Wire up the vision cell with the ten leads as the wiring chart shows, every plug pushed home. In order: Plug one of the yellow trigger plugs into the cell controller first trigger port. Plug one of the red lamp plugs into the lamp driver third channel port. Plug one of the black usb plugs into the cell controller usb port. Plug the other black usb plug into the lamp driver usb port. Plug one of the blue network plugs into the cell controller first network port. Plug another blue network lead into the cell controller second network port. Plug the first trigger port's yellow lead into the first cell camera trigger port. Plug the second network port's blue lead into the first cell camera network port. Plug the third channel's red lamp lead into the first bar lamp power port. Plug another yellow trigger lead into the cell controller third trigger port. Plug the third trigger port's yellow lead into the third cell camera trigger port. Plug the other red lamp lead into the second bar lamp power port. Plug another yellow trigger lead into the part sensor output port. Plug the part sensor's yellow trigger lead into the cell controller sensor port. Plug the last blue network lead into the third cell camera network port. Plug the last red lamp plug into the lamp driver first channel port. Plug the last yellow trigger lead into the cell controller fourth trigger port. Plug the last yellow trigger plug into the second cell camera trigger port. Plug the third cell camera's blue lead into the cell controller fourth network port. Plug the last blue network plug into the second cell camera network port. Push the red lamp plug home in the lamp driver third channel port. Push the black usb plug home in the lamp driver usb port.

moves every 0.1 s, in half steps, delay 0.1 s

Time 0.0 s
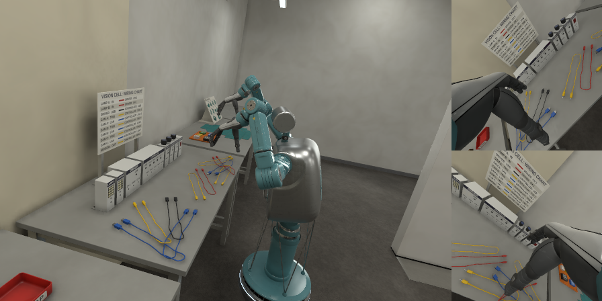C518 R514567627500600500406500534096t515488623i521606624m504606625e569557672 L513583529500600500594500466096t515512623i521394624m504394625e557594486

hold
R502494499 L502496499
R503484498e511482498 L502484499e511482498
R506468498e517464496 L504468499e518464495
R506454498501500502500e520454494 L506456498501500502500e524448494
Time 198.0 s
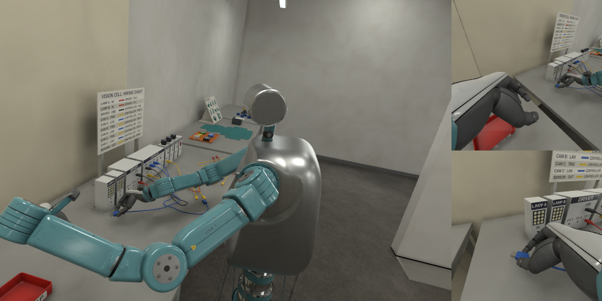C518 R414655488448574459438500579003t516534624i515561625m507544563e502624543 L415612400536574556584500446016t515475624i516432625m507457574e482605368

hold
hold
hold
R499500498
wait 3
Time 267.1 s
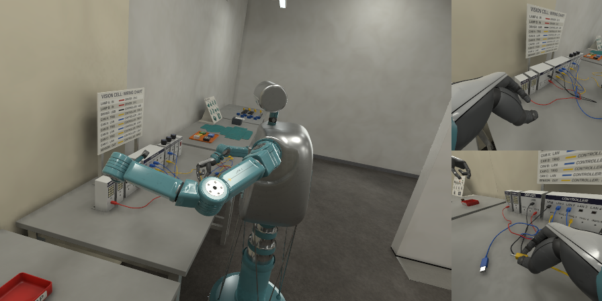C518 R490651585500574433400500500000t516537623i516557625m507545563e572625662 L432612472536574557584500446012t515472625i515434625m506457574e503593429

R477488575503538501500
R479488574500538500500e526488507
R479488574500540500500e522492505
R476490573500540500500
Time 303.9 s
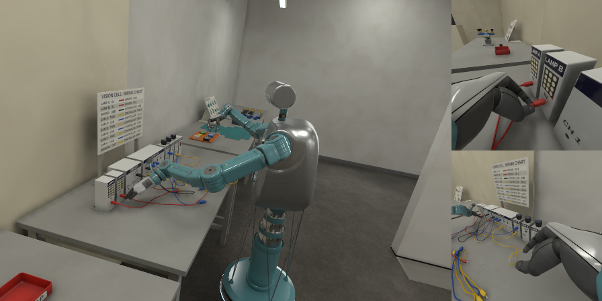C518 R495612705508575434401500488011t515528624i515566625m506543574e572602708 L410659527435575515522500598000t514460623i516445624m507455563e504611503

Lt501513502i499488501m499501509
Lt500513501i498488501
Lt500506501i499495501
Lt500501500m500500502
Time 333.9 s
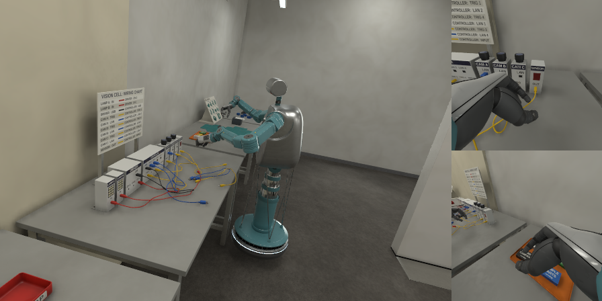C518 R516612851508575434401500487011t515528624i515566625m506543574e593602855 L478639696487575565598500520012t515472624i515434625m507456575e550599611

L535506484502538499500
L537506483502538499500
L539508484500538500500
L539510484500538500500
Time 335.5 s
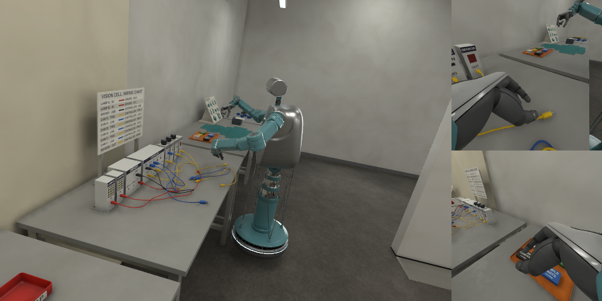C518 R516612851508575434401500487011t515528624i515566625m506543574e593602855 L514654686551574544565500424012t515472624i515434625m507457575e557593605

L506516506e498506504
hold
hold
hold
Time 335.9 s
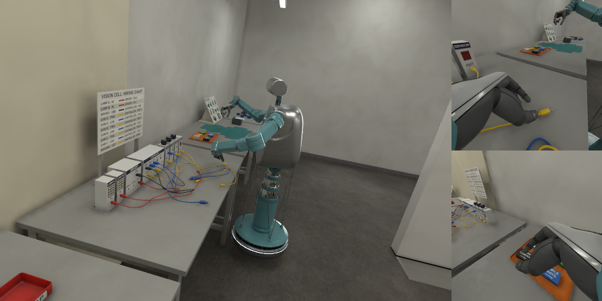C518 R516612851508575434401500487011t515528624i515566625m506543574e593602855 L515656687551574543564500424012t515472624i515434625m507456575e556594605

hold
hold
L509502506
L517506515
L525510520500498500500
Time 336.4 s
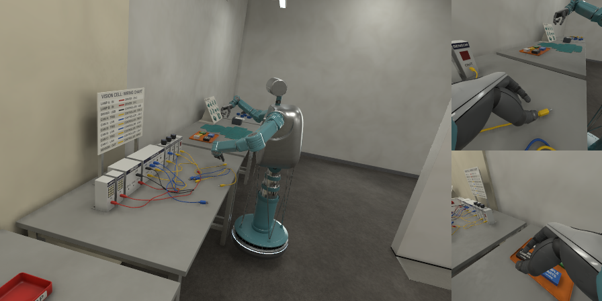C518 R516612851508575434401500487011t515528624i515566625m506543574e593602855 L516657688551574543565500424012t515472624i515434625m507456575e556594605

L527514523
L526522521
L521530517
L512532511
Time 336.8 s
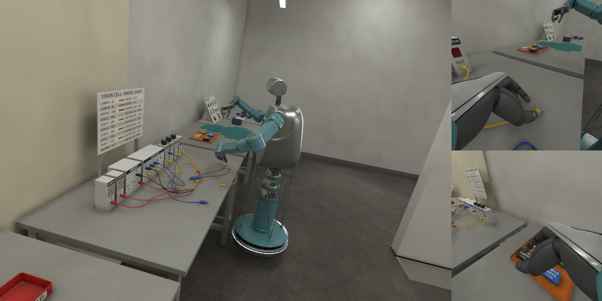C518 R516612851508575434401500487011t515528624i515566625m506543574e593602855 L521660692551574544565500424012t515472624i515434625m507456575e557595605

L505530504
L503522501
L501514502
L501508502
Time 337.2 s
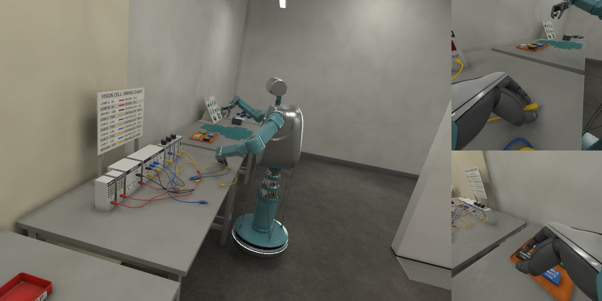C518 R516612851508575434401500487011t515528624i515566625m506543574e593602855 L523666693551574544565500424012t515472624i515434625m507456575e556599607

L500504500
hold
Lt499496500i500504500
hold
Li500504500
Lt499496500i500504500
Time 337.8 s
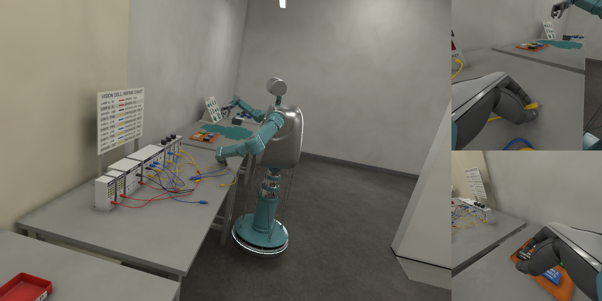C518 R516612851508575434401500487011t515528624i515566625m506543574e593602855 L523666693551574544565500424009t516470624i516437625m507456575e556599607

Lt499495499i500506499m500500499
Lt501482494i503518493m500500497
Lt502471488i505528487
Lt501477491i504521491m500500497
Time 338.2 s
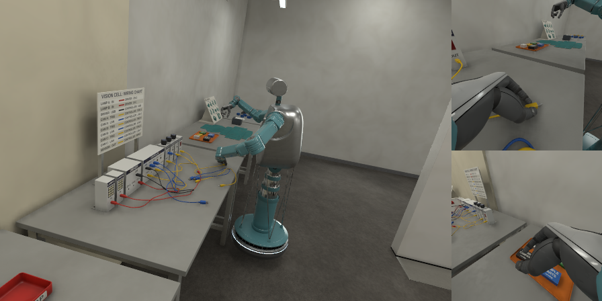C518 R516612851508575434401500487011t515528624i515566625m506543574e593602855 L523667693551574544565500424000t517465623i516443624m507456573e556599607

Lt500485495i502513495m500500497
L500500500t500488496i502511496m500500497
Li502512496m500500497
Lm500500497
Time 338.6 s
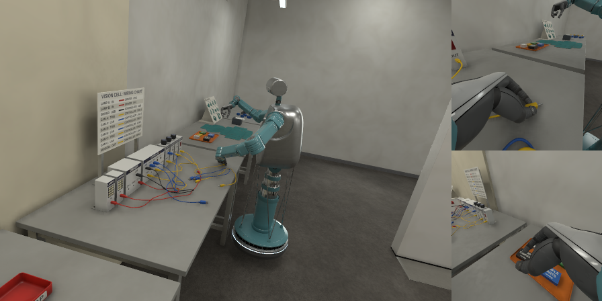C518 R516612851508575434401500487011t515528624i515566625m506543574e593602855 L523667693551574544565500424000t517464624i516443624m507456569e556599607

L500498500i502513495m500500497
L500492500
L500484500t500487496m500500497
L500474500
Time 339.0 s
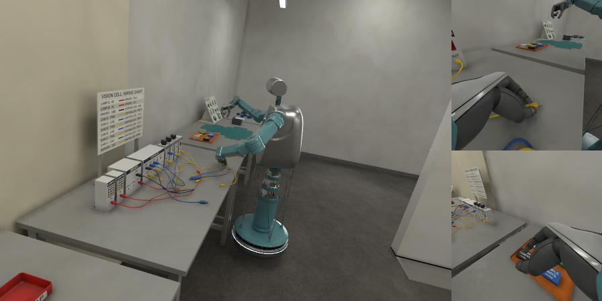C518 R516612851508575434401500487011t515528624i515566625m506543574e593602855 L523665693551574544565500424000t517464624i517443625m507456566e556599607

L500466500
L500458500t501487495m500499498
L500460500
L500466500
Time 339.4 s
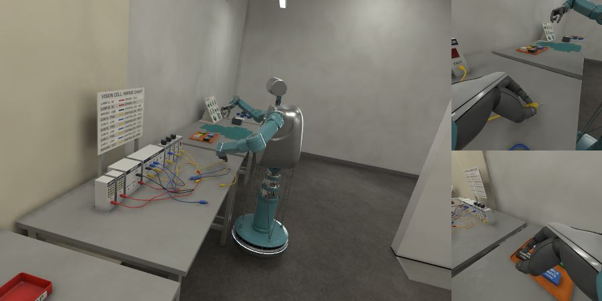C518 R516612851508575434401500487011t515528624i515566625m506543574e593602855 L523658693551574544565500424000t516464624i517443625m507456564e557595605

L500478500
hold
hold
hold
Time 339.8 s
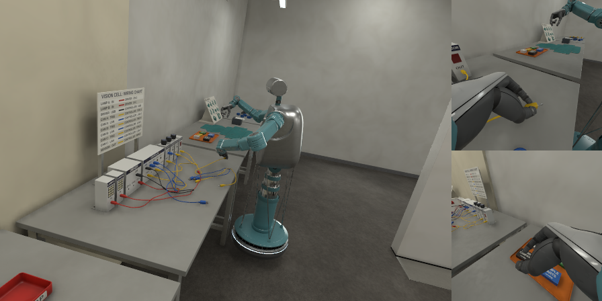C518 R516612851508575434401500487011t515528624i515566625m506543574e593602855 L523654693551574544565500424000t516464623i517443625m507455563e558593604

L487496499500492500500
L475494495500484500500
L464490493500478500500
L457488490500474500500
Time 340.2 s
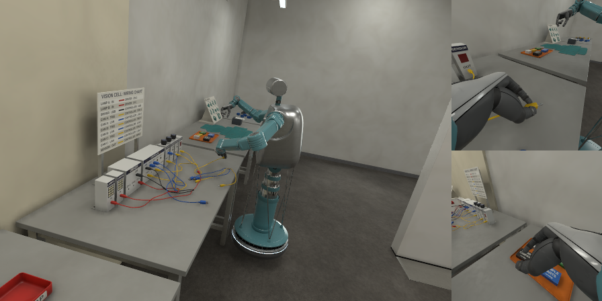C518 R516612851508575434401500487011t515528624i515566625m506543574e593602855 L519653693547574547571500429000t516464623i517443625m507455563e558592604

L447486489500468500500
L442486488498464501500
L440484489498462501500
L440484489500460500500
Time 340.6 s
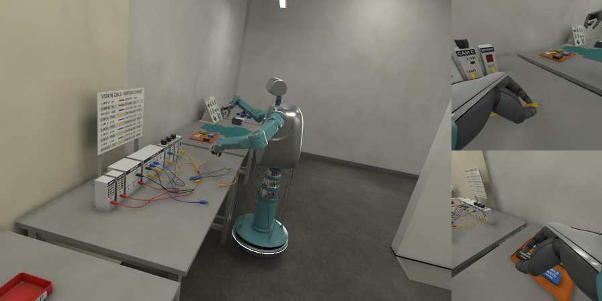C518 R516612851508575434401500487011t515528624i515566625m506543574e593602855 L507650691535575557585500448000t516464623i517443625m507455563e559590603

L439484487500460500500t503485495i502514494
L439484487498462501500t503482493i503517492
L441484486498462501500t503478491i503521490
L442484485500462500500t503475489i504523489
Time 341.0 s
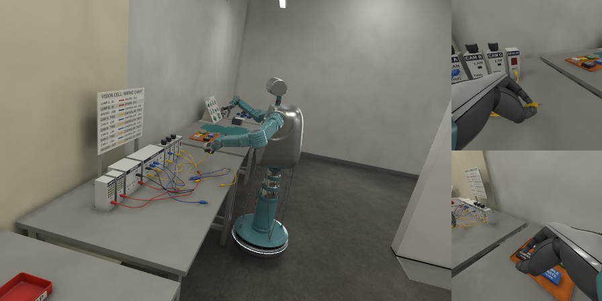C518 R516612851508575434401500487011t515528624i515566625m506543574e593602855 L494647688517575564597500474000t517464623i518443624m507455563e558588603

L444486477500462500500t503472487i503526486
L444486470500460500500t504473488i502526487
L449486462500460500500t503481492i503518492m500499499
L454488456498460501500t502482493i503516493
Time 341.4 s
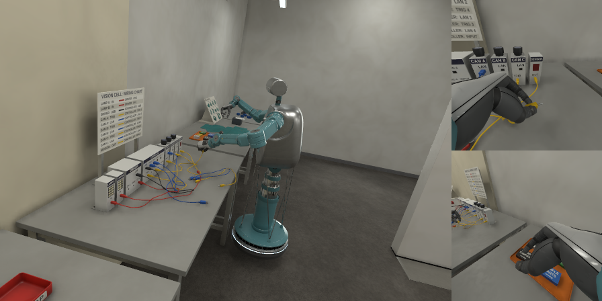C518 R516612851508575434401500487011t515528624i515566625m506543574e593602855 L481644683499575566600499502000t518464623i516443624m507455563e557589604

L462492449498460501500t501484494i502515494m500500499
L467494445500462500500t501486495i501514494e505494497
L470494443500462500500t501487495i502513495e507488493
L472494442498462501500t500488496i502512496
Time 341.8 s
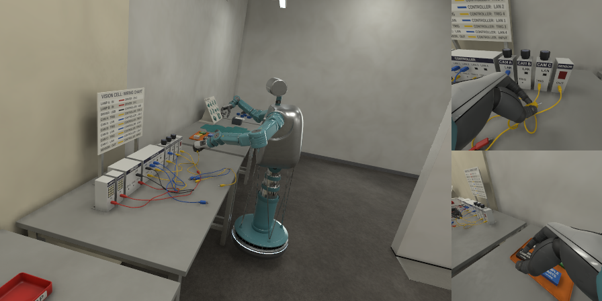C518 R516612851508575434401500487011t515528624i515566625m506543574e593602855 L473642672481575563596500529000t518464623i516443624m507455562e558588603

L474496443498460501500m500500501
L476498442500460500500
L473500444500462500500t500486496i503514495
L469504446500462500500
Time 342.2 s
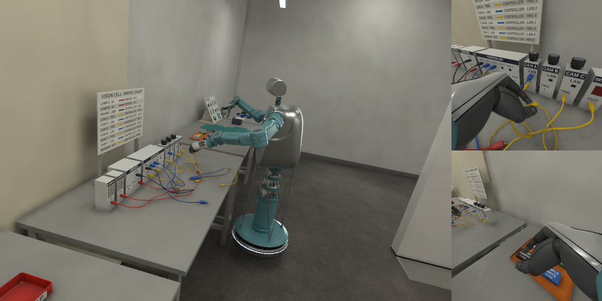C518 R516612851508575434401500487011t515528624i515566625m506543574e593602855 L466641659464575555583500555000t518464623i516443625m507455562e559587602

L466506448498462501500
L465508451499462498500
L462512453499462498500
L459516455500462500500
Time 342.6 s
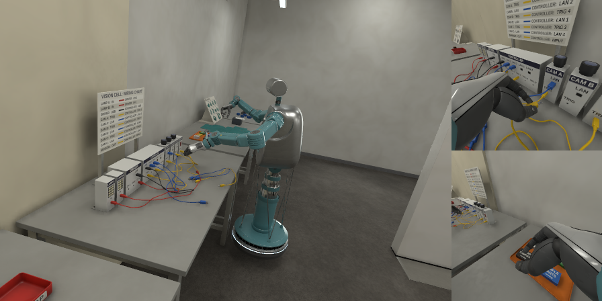C518 R516612851508575434401500487011t515528624i515566625m506543574e593602855 L459643648451576542565500576000t518464624i518442625m507455563e557590604

L458520458498462501500
L456522462498462501500
L454524466499462498500t500483493i502518492
L451528470499462498500t500479491i502521490
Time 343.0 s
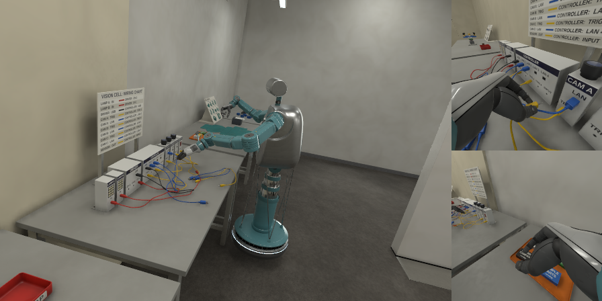C518 R516612851508575434401500487011t515528624i515566625m506543574e593602855 L449647638441576527541500591000t518464624i518442625m507455563e550597610

L452530479498464501500t501476489i503524488
L458532487498468501500t501473488i502527486e453526560
L463530495498476501500t503471485i501530483
L469526501498484501500t505469485i505531483
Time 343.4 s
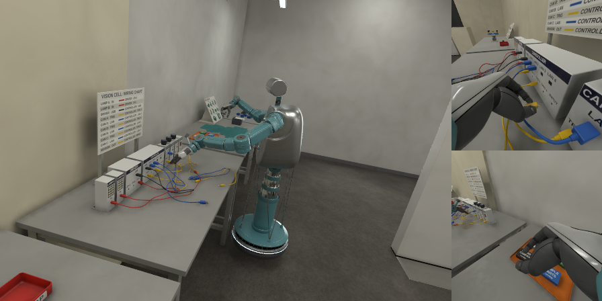C518 R516612851508575434401500487011t515528624i515566625m506543574e593602855 L439653634436576512518500598000t516463624i518443625m507455563e540605621

L476524504500492500500t505469484
L482516502500496500500t504472486i505528485
L491508501t502479491i504521490m500500499
Lt500486495i502515494
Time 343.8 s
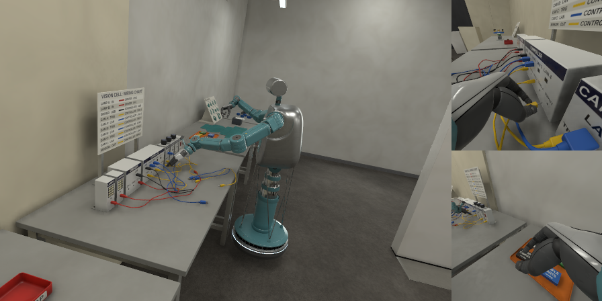C518 R516612851508575434401500487011t515528624i515566625m506543574e593602855 L435658634436576508512500599000t518463623i516443625m507455563e535607629

Lt500488496i502514495
hold
Lt500486495
hold
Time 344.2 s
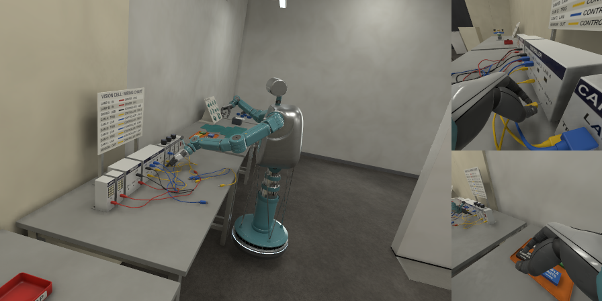C518 R516612851508575434401500487011t515528624i515566625m506543574e593602855 L434658634436576508512500599000t518464624i516443625m507455562e535608630

hold
hold
hold
L498500501
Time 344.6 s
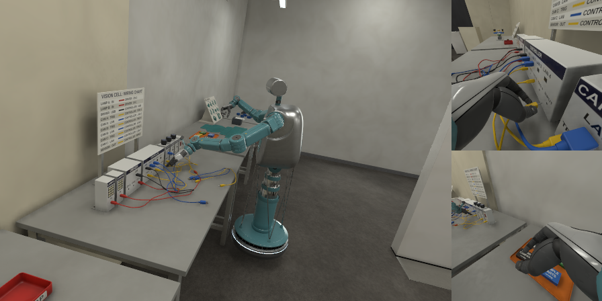C518 R516612851508575434401500487011t515528624i515566625m506543574e593602855 L434658634436576508512500599000t518464624i516443625m507455562e535608630

L498500501500502500500
L500500500500506500500
L501502497501510502500
L501502497501512504500
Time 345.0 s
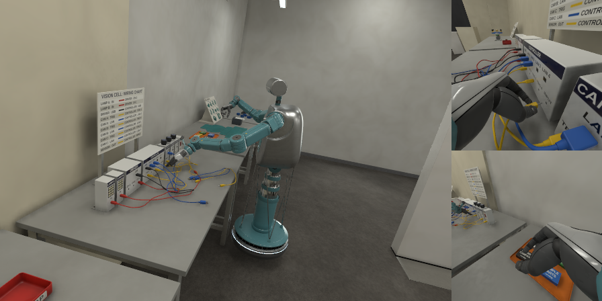C518 R516612851508575434401500487011t515528624i515566625m506543574e593602855 L434658634436576509515500599000t518464624i516443625m507455562e535608629

L499500498501514504500
L497500499501514502500
L494500499501512502500
L493500500501508502500
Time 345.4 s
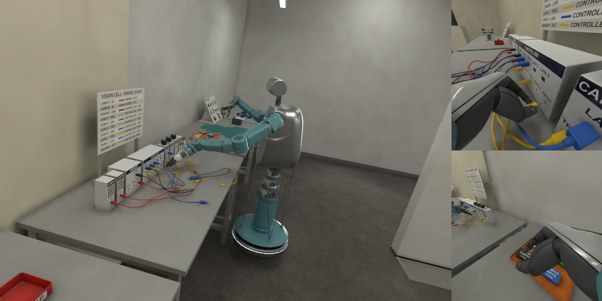C518 R516612851508575434401500487011t515528624i515566625m506543574e593602855 L434658634435575516524500597000t518464624i516443625m507455562e537607626

L493500500t499486495m500500501
L492500503
L492500503
L491500501
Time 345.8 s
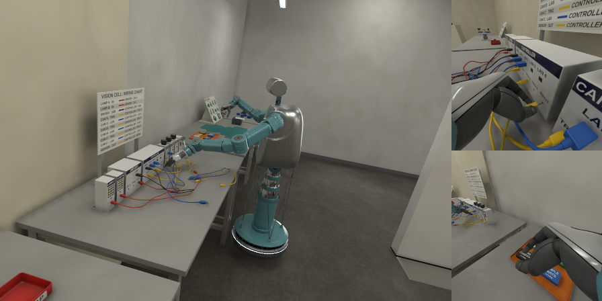C518 R516612851508575434401500487011t515528624i515566625m506543574e593602855 L432658634435574518526500596000t518464624i516443625m507455562e537607626

L492500503
hold
Lt500485495i503516494
Lt500481493i503520492
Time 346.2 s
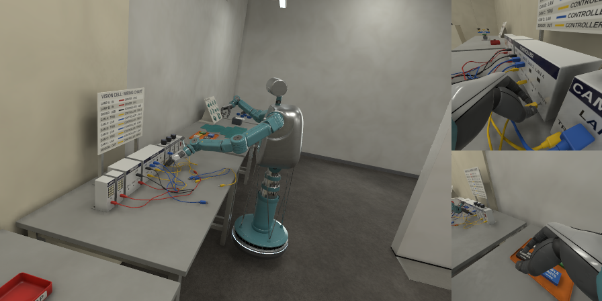C518 R516612851508575434401500487011t515528624i515566625m506543574e593602855 L431658634435574518526500596000t517464624i516443625m507455563e536607628

Lt501478491i505523489
Lt501475489i505526487
L497502499t502472487i506529485
Lt502469484i506531482
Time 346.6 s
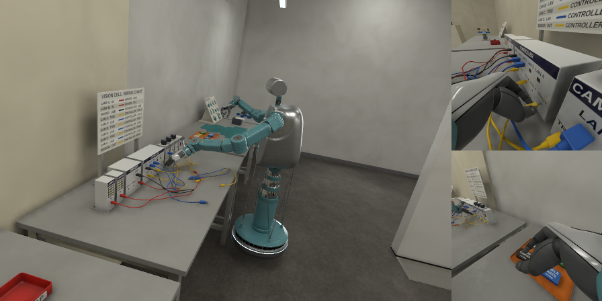C518 R516612851508575434401500487011t515528624i515566625m506543574e593602855 L431658634435574518526500596000t517464624i516443625m507455563e536607628

hold
L495500503
L492500505t502470485i506531482
L488500508
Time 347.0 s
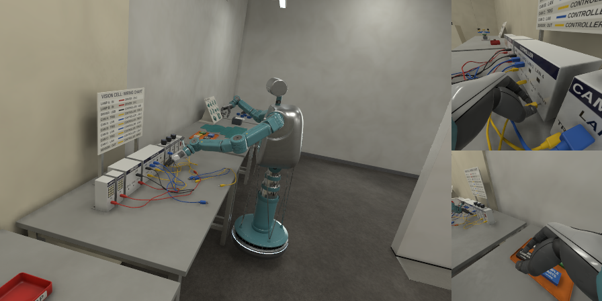C518 R516612851508575434401500487011t515528624i515566625m506543574e593602855 L431658634435574518526500596000t517463623i517443625m507455563e536607628

L487500509
L487500509
L485500510
L482502509
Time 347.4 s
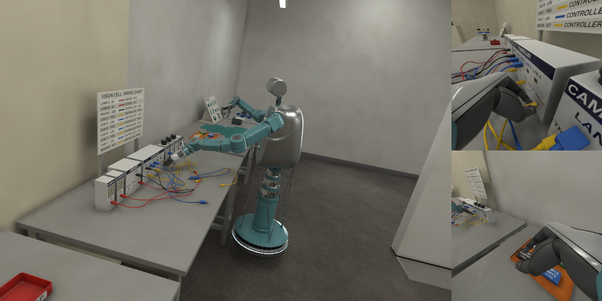C518 R516612851508575434401500487011t515528624i515566625m506543574e593602855 L430658635435574517526500597000t517463623i516443625m507455563e535607630

L482502509
hold
hold
L495500503
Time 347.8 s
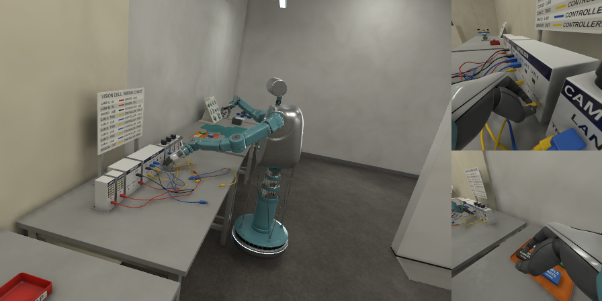C518 R517612851508575434401500487011t515528624i515566625m506543574e593602855 L428658635436575517526500597000t516463623i516443625m507455563e534608631

L502500499t503477490i505524488
Lt501492497i502509497
Lt499500500i500499500
Lt499501500i500499500
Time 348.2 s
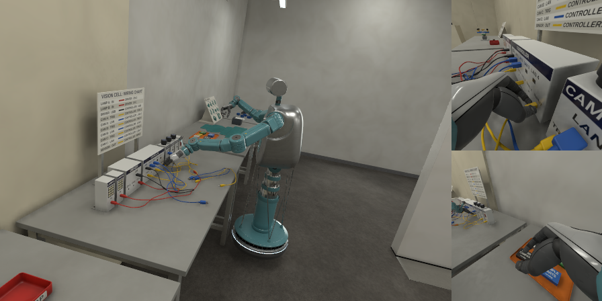C518 R516612851508575434401500487011t515528624i515566625m506543574e593602855 L429658635435574518526500596000t517464623i516443625m507455563e534608630

Lt499501500i499498500
Lt500502500i500499500
Lt500506500i500495500m500500502
Lt499507500i499493500m500499504
Li499495500m499501505
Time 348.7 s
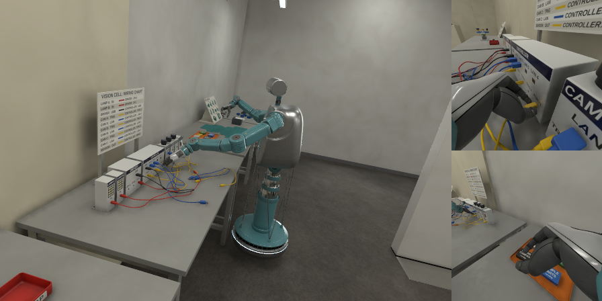C518 R516612851508575434401500487011t515528624i515566625m506543574e593602855 L428658635435574518526500596005t516467624i516439625m507455563e534608630

Lm499502507
L502500499m499501504
L506494498m500499504
L511486498t500500501m500500502
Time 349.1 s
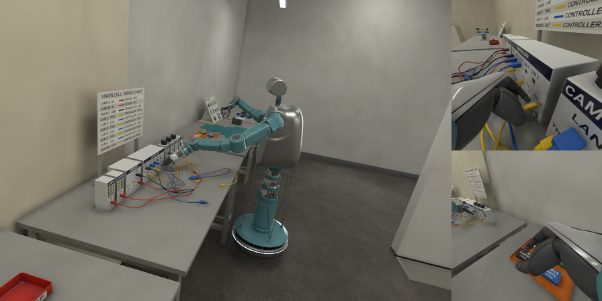C518 R516612851508575434401500487011t515528624i515566625m506543574e593602855 L429658635435574518527500596013t515472624i515434625m506456570e534608630

L518476495m500500502
L524466494m500500502
L531454492m500500502e522472457
L537446490
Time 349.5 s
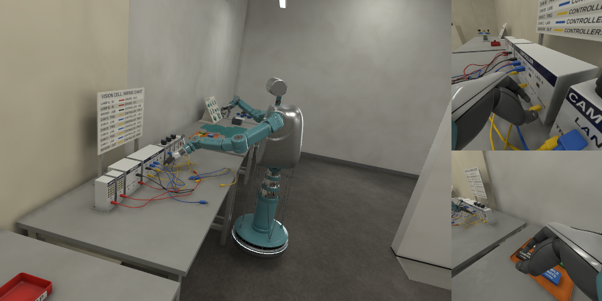C518 R516612851508575434401500487011t515528624i515566625m506543574e593602855 L432653634435574518526500596013t515473625i515434625m506456572e537606625

L539446491
L536450493m500500501
L529460493
L520470494
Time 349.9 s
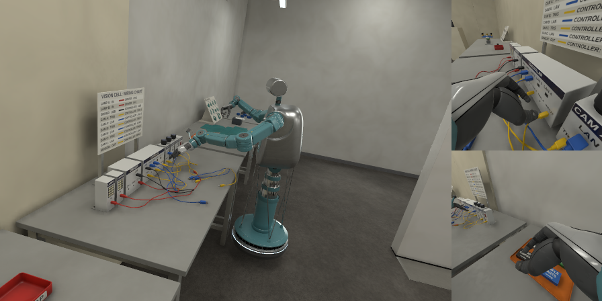C518 R516612851508575434401500487011t515528624i515566625m506543574e593602855 L440642632435574518526500596013t515472625i515434625m506456574e543599616

L511484498
hold
L500500500
hold
